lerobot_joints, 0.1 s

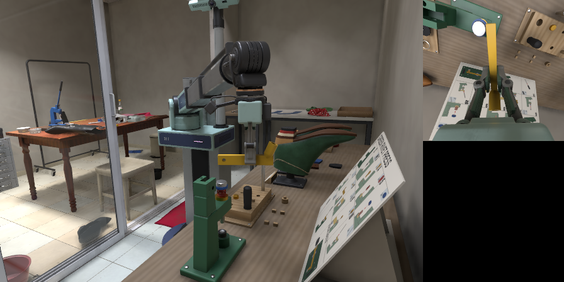R joints -42 101 243 243 0 -101 -67, 738 627 238, 0 1 -100, -95 -33 0, 12. Torso joints 597. Base. Camera 1337 843 420, -86 -46 -22, -46 89 -3
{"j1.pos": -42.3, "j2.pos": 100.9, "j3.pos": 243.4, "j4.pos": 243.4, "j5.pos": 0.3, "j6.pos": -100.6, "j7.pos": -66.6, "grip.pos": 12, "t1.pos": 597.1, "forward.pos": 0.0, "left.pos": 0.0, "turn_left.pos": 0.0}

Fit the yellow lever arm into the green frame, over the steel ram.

{"j1.pos": -41.5, "j2.pos": 101.7, "j3.pos": 244.8, "j4.pos": 244.8, "j5.pos": 0.3, "j6.pos": -101.5, "j7.pos": -79.4, "grip.pos": 0, "t1.pos": 597.2, "forward.pos": -0.2, "left.pos": 0.0, "turn_left.pos": 0.0}
